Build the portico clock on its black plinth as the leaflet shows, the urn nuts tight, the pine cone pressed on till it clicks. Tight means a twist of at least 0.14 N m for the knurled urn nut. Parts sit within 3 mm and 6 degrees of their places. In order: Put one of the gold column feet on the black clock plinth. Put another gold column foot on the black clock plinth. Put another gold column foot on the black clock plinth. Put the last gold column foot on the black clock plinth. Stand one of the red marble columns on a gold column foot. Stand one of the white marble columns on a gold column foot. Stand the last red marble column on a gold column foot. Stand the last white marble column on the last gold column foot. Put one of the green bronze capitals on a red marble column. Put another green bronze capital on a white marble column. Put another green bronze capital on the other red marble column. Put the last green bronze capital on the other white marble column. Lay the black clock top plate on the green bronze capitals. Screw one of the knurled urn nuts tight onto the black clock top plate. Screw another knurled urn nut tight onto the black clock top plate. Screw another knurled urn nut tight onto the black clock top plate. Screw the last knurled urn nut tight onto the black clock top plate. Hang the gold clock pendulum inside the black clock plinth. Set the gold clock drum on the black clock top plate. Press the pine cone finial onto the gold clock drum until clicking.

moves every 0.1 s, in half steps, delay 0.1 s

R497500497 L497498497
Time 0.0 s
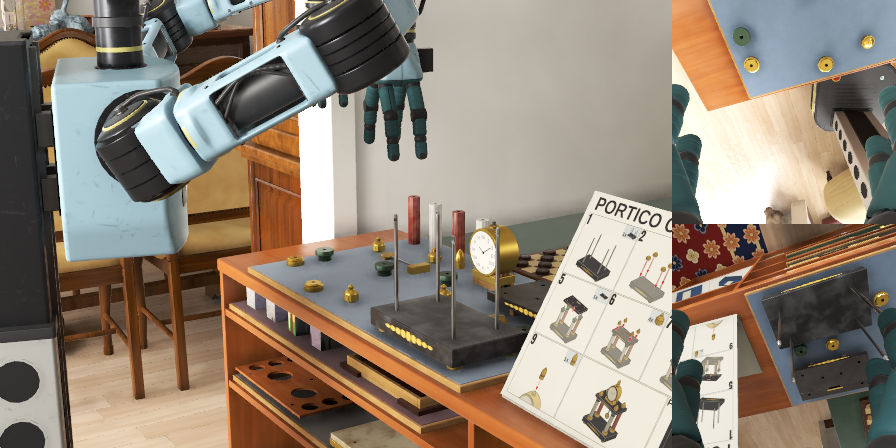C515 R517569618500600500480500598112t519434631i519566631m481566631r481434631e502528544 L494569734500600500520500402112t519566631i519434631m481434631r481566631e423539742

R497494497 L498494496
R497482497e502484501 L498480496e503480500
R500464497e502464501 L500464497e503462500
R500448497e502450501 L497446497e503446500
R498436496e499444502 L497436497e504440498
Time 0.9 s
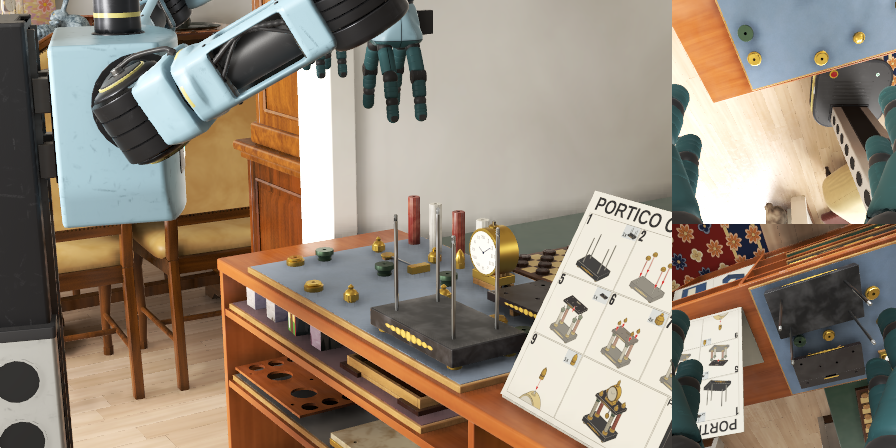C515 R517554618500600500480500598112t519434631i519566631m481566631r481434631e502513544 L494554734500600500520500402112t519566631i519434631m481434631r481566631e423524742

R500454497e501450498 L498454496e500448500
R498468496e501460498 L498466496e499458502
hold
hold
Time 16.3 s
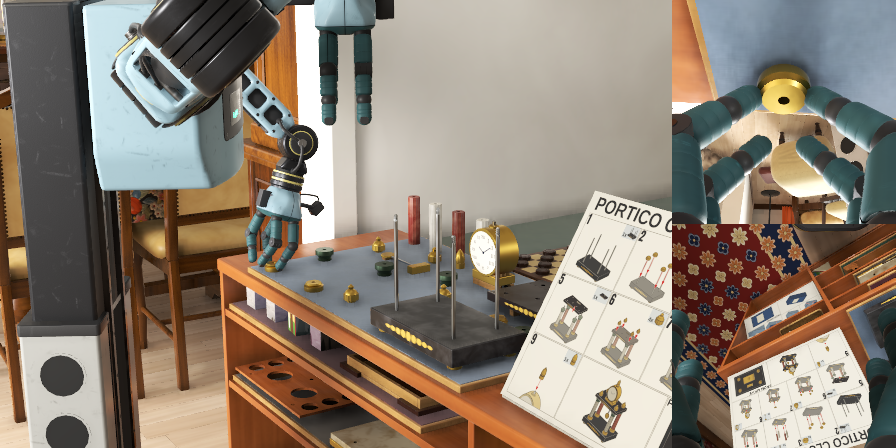C515 R500546555500600500502500600112t519434631i519566631m481566631r481434631e470520491 L466643739471594481555500416022t519519630i519481630m481492627r481508627e432534738

Lt500492498i500513496m500499501r500500501
Lt500490497i500515495m500502500r500498500
L499498497t500489497i500517495m500504499r500496499
Lt500488497i500519494m500506498r500494498
L498496499t500487496i500520493m500507497r500493497
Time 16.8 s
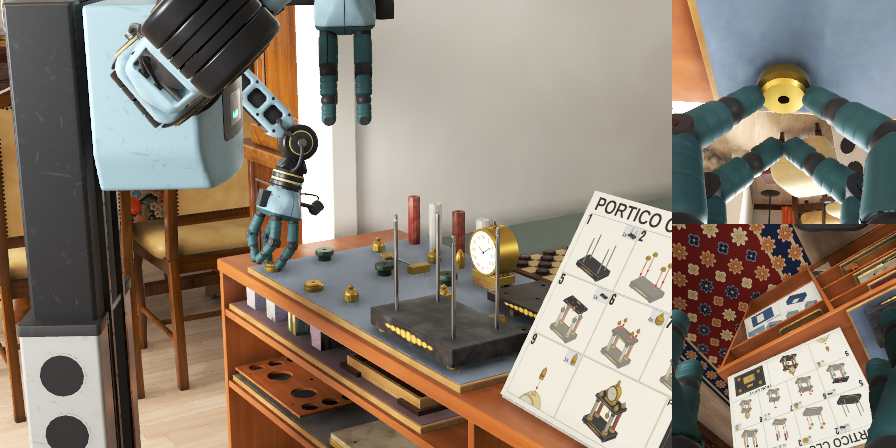C515 R500546555500600500502500600112t519434631i519566631m481566631r481434631e470520491 L466643738471594481555500416022t519518630i519481631m481493627r481507627e432534738

Lt500486495i500522491m500508496r500492496
L498492499t500484494i500524490m500509495r500491495
L500476500i500525489m500510495r500490495
L502456496t500483493i500526488m500511494r500489494
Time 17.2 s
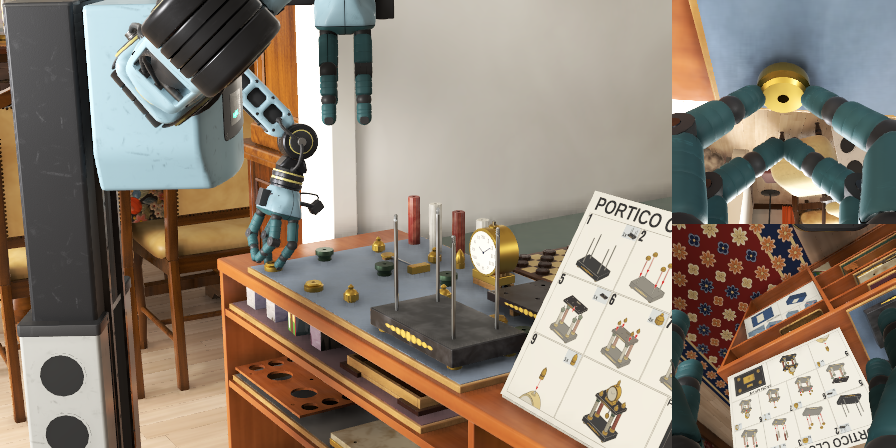C515 R500546555500600500502500600112t519434631i519566631m481566631r481434631e470520491 L466642739471594481555500416021t519518631i519481631m481494627r481506627e431534738

L512444477t500485495i500524490m500509496r500491496
L528442456t500486495i500523491m500508497r500492497
L546440432t500487495i500522491m500507497r500493497e495496497
L560440414t500488496i500520493m500506498r500494498e510504503
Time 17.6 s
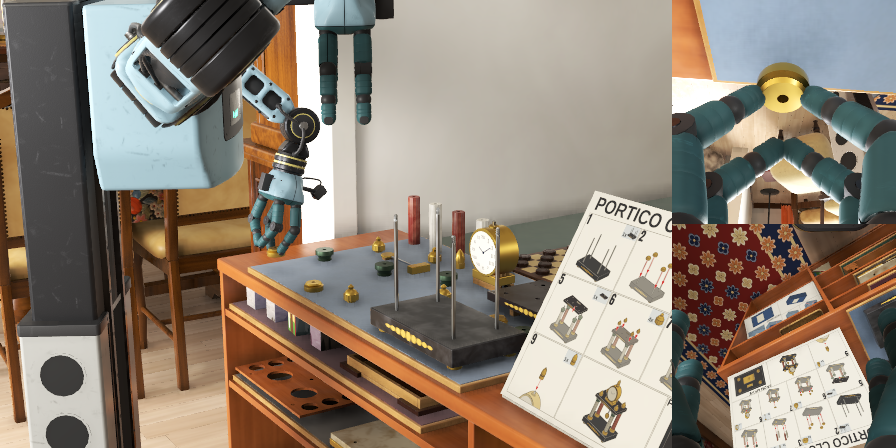C515 R500546555500600500502500600112t519434631i519566631m481566631r481434631e470520491 L469633734472594481555500416021t519518631i519481631m481494627r481506627e428531736

L568442403500498500500t500489496i500519493m500504498r500496498e520508509
L571444398t500489497i500518494m500503499r500497499e534516514
L572446396t500490497i500517494m500502499r500498499
L571446398t500491497i500516494
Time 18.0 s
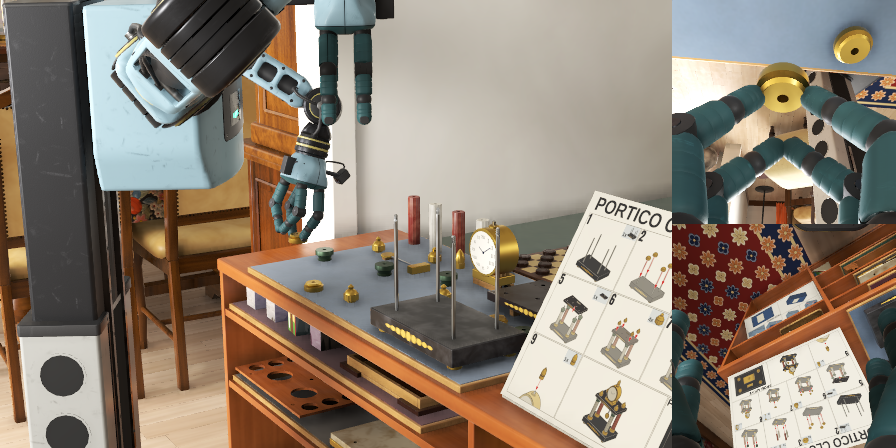C515 R500546555500600500502500600112t519434631i519566631m481566631r481434631e470520491 L481623717472594482555500417021t519518631i519481631m481494627r481506627e433533738

L571448398497498501500t500491497i500515495m500501499r500499499
L572448396t500492498i500514496m500499500r500501500
L572450396i500513496
L573452394498498499500
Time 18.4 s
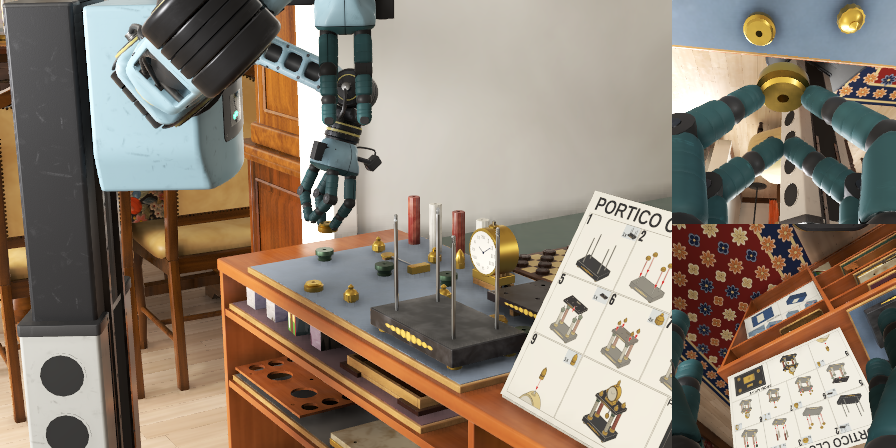C515 R500546555500600500502500600112t519434631i519566631m481566631r481434631e470520491 L494614699471594481556500417022t519518631i519481631m481493628r481507628e448537741

L570452395
L571452393t500493497i500512496m500499500r500501500
L572454396498498499500t500493498i500511497m500499501r500501501
L573454394m500498501r500502501
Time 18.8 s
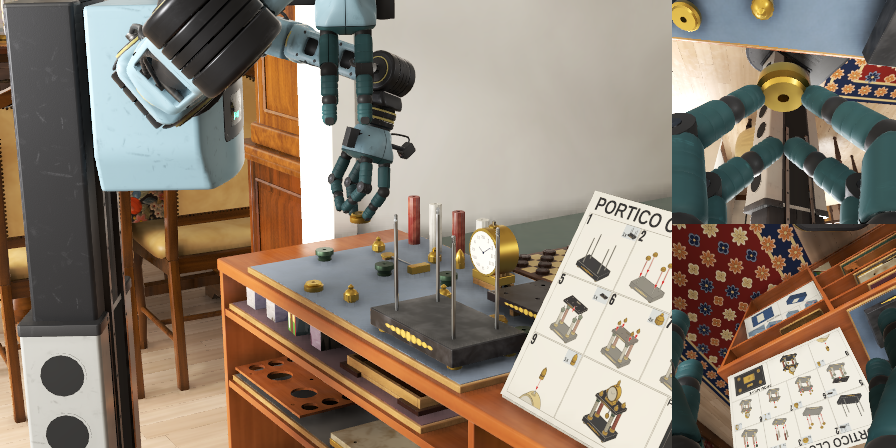C515 R501546555500600500502500600112t519434631i519566631m481566631r481434631e470520491 L508605681471594481557500417022t519518631i519481631m481492628r481508628e469540740

L573456394498498499500t500492498i500513496m500501500r500499500e628498453
L573456394t500492497i500514495
L573458394i500513496
L574460392498498499500t500493498i500512496m500499500r500501500
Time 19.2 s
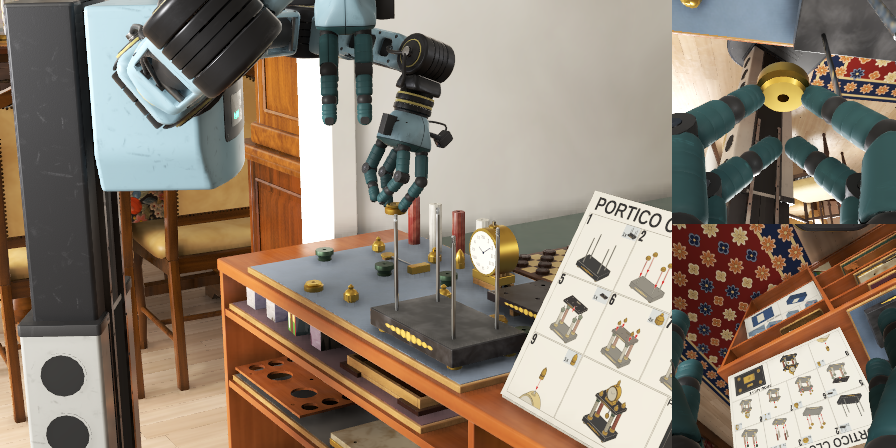C515 R501546555500600499502501600112t519434631i519566631m481566631r481434631e470520491 L521598662471594481557501418022t519518631i519480632m481492628r481508628e491539730

L574462392498496499500t500494498i500511496
L576466393
L575470395t500493498i500512496
L570478399t500492497i500514495m500502499r500498499
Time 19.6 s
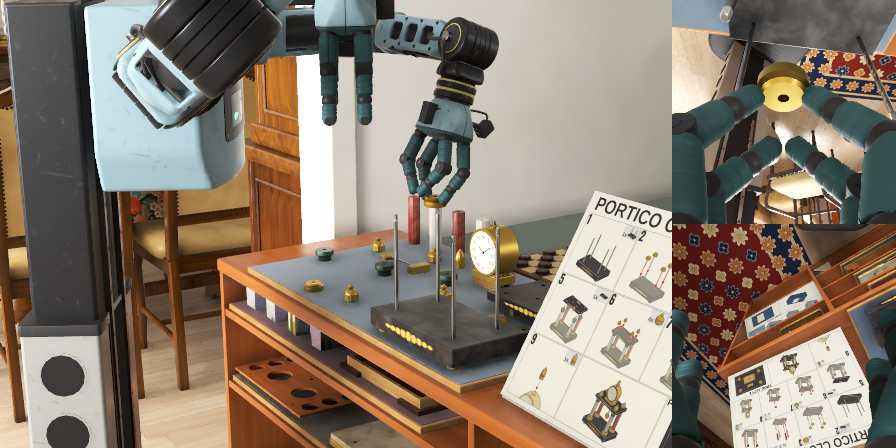C515 R501546555500600499502501600112t519434631i519566631m481566631r481434631e470520491 L535591643471594480558501419022t519518631i519481631m481491628r481509628e509538715

L563488409t500490497i500515495m500504499r500496499
L553500424
L538516446i500516494m500503499r500497499
L525528466t500491497i500515494m500502499r500498499
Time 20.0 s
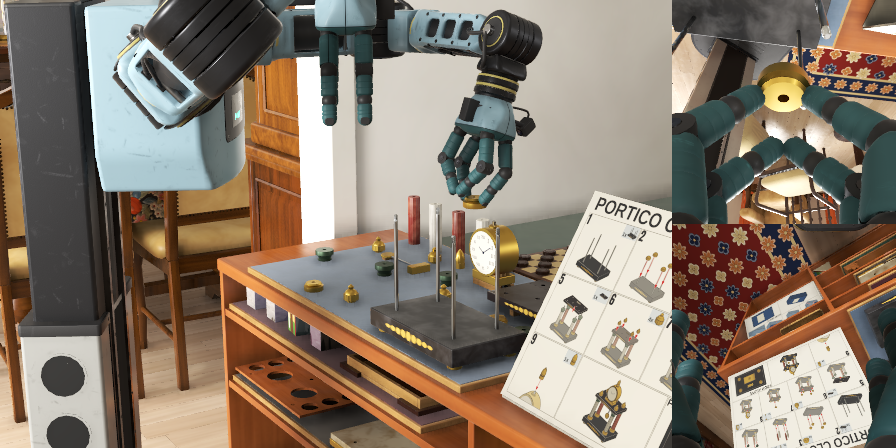C515 R501547554500600500502500600112t519434631i519566631m481566631r481434631e470520491 L546590627471594480558501419021t519518631i519481631m481493628r481507628e517538699

L515526485t500492498i500514496m500500499r500500499
L506514497499498497500i500513496m500499500r500501500
Lt500493498i500512496
Lm500499501r500501501
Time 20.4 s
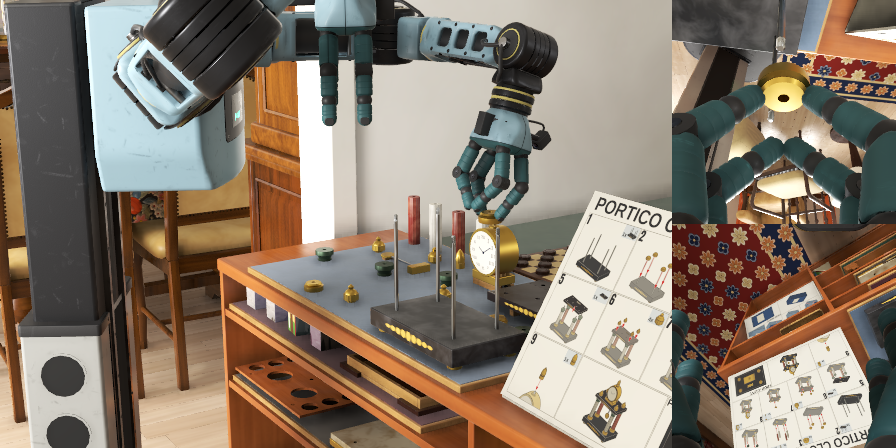C515 R501547555500600500502500600112t519434631i519566631m481566631r481434631e470520491 L548593624472594480559500419022t519518632i519481631m481492627r481508628e518540697

Lm500499501
Li500511496
Lt500493498m500499500r500501500
L498500504t500494498m500499500
L497498505i500510497m500498500r500502500
hold
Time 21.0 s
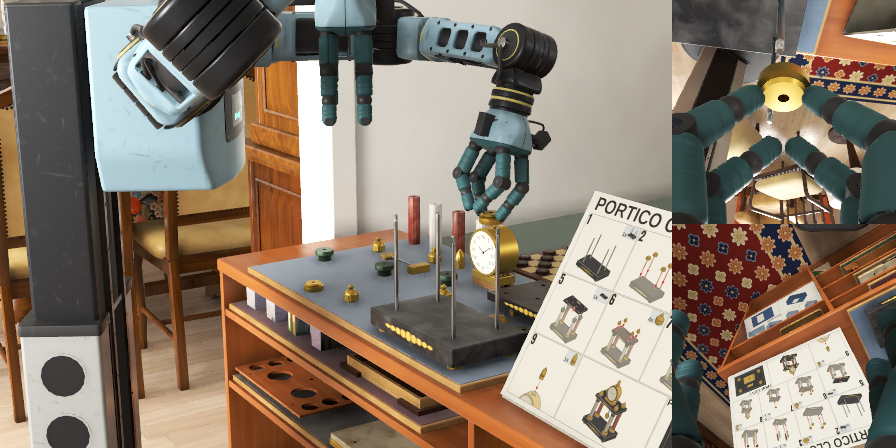C515 R501547555500600500502500600112t519434631i519566631m481566631r481434631e470520491 L548593624472594479559500419022t519519632i519481631m481491628r481509628e518540697

Lt500492498i500512496m500501500r500499500
Lt500490497i500515495m500504499r500496499
Li500516494m500506498r500494498
Lm500504499r500496499
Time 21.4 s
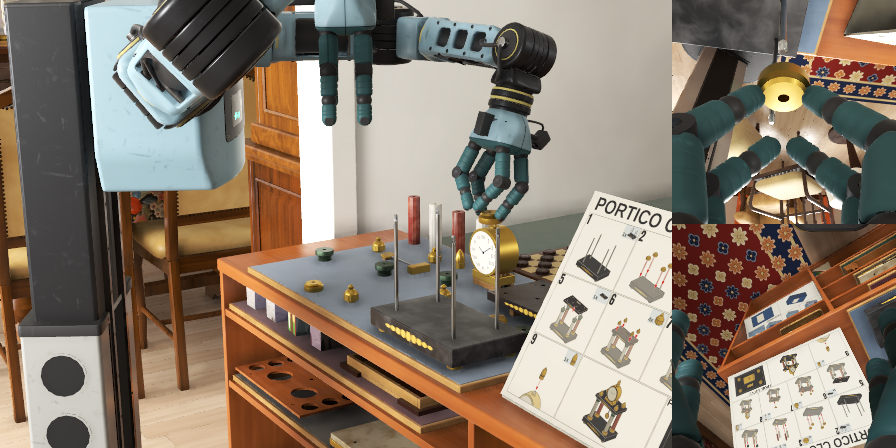C515 R500546555500600500502500600112t519434631i519566631m481566631r481434631e470520491 L548593624472594479559500419022t519518631i519481631m481492628r481508628e518540697

L500500504t500492498i500513496m500500499r500501500
L507502508t500493498i500511497m500498501r500502501
L511504513t500494498i500510497m500497501r500503501
L513506514t500495498i500509497m500496501r500503501
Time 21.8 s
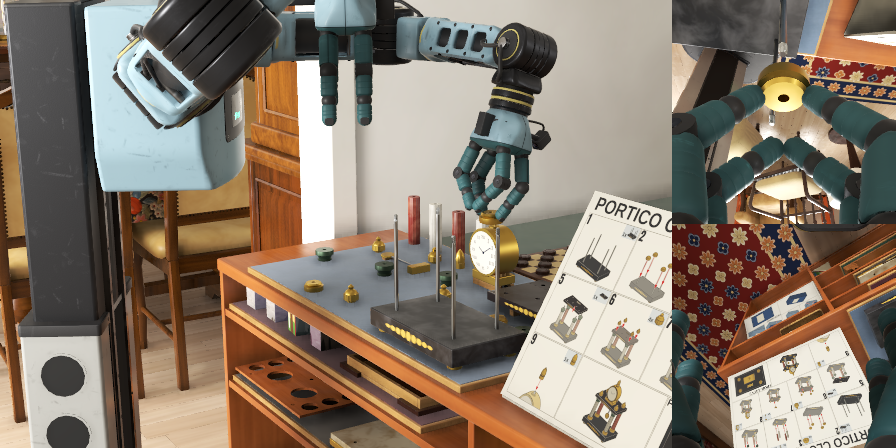C515 R500546555500600500502500600112t519434631i519566631m481566631r481434631e470520491 L549594625472594479559500419022t519518632i519481631m481492628r481508628e518540698

L509508512m500496501r500503501
L507508508m500498501
L502508505t500492498i500513496m500503499r500498499
L499510502t500489496i500516494m500507497r500493497
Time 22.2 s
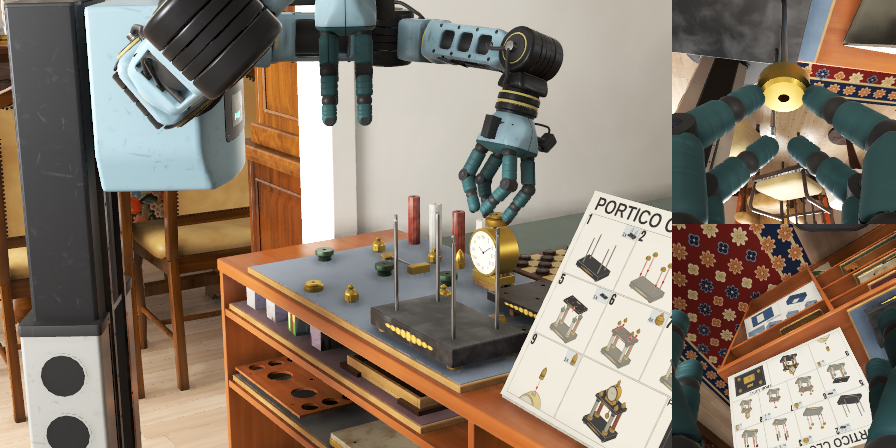C515 R501547555500600500502500600112t519434631i519566631m481566631r481434631e470520491 L551595627472594479559500419022t519519631i519481631m481488629r481511629e518541698

L497512501i500517494m500508497
L497512501m500505498
L499508502t500491497i500516494m500502499r500498499
L498504504
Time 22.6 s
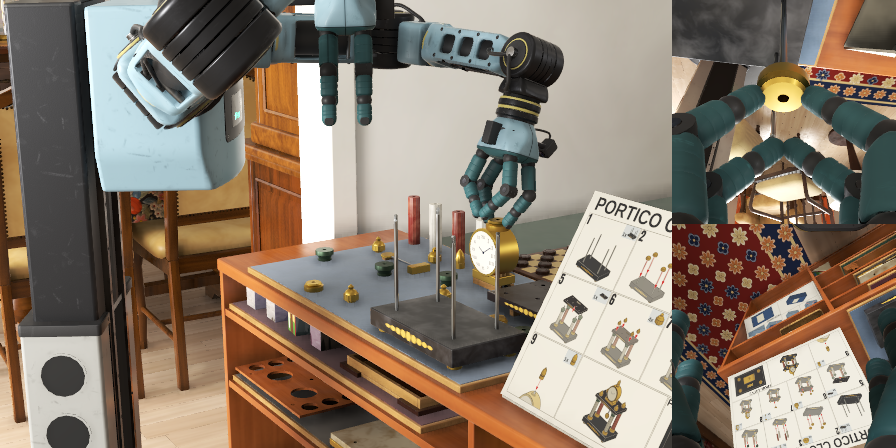C515 R501546555500600500502500600112t519434631i519566631m481566631r481434631e470520491 L551597627472594479559500419021t519518631i519481631m481493627r481507627e518542697

Li500515495m500501500r500499500
Lt500492498i500514495m500501500
L497498501
Lr500499500
